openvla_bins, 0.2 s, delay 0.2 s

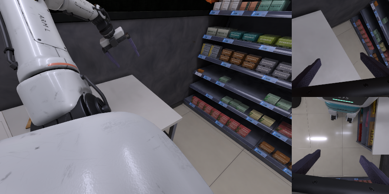R 268 -24 51, 0 79 62, -41 -56 72, 128. L -110 -226 694, 40 50 77, 88 -43 -18, 128. Base. Head 66 38. Camera 523, 0 -79 -62

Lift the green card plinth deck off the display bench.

128 128 128 128 128 128 255 89 132 127 124 115 153 255 128 128 128 128 128
